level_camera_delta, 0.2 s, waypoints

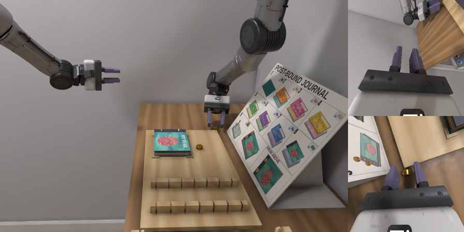R 169 418 971, -9 71 -70, -99 0 12, 36. L -192 246 959, 94 6 33, -3 99 -10, 21. Base. Camera 452, 1 38 93, 100 -3 0

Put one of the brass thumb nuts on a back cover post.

R500509495500500500464 L500500500 B500500500
